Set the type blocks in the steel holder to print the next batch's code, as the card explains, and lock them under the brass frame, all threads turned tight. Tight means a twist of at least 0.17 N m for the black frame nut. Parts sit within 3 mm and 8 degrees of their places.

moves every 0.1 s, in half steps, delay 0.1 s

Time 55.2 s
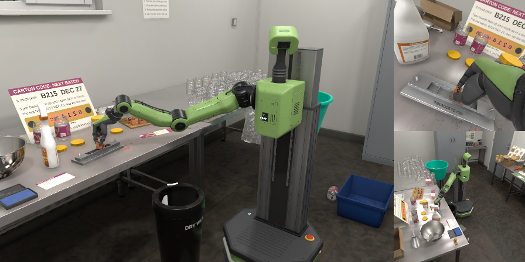C519 R387639606484596478415498553004t516534624i515561625m507545562r490543556e477621634

R500514500
R500510498
hold
R500502500
hold
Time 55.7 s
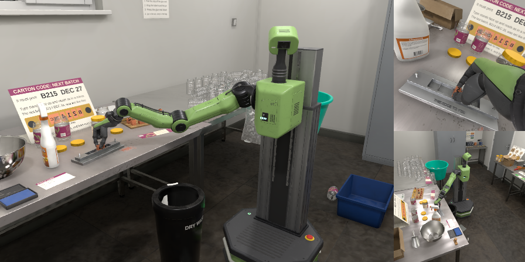C519 R387642606484596478416498554004t516534624i516561625m507545562r490543556e478623634

hold
Rt500507498i501493498
Rt500501500i500499500
Rt500499500i500501500
Rt500497500i500503500
Rt500496500i500504500
hold
Rt500496500m500499503r500499502
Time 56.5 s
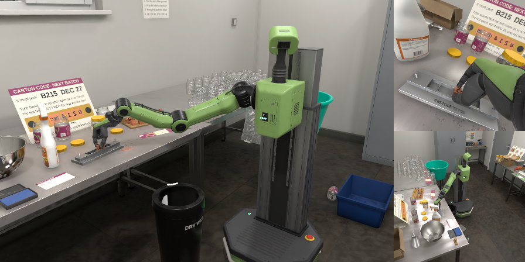C519 R387642606484596478416498554009t516531624i515564625m507545562r490543556e478623634

Rm500499506r500499505
Ri500501500r500499506
Rr500499506
R500490500m499498504r500499505
R500474500m499498504r500499504
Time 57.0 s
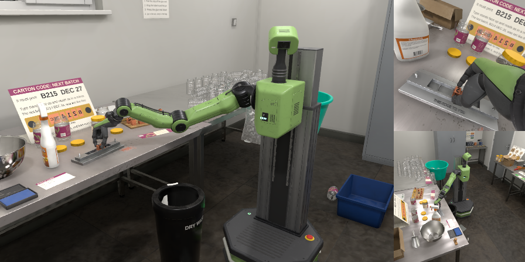C519 R387642606484596478416498554013t515527624i515567625m507544568r490541562e478623634

R502464500m500499504
R502466500498500500500
R500476500m500501502
hold
hold
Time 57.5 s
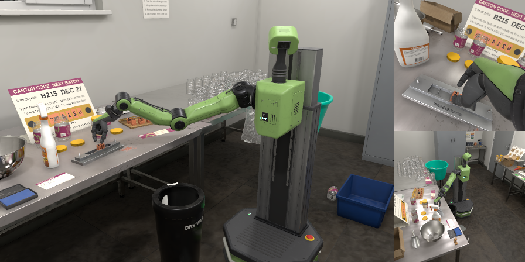C519 R387635606484596477415499553013t515527624i515567625m507543573r490540566e477620634

Rm500501501
hold
B497500496
B489500485
B477501469
R501494508 B466501454
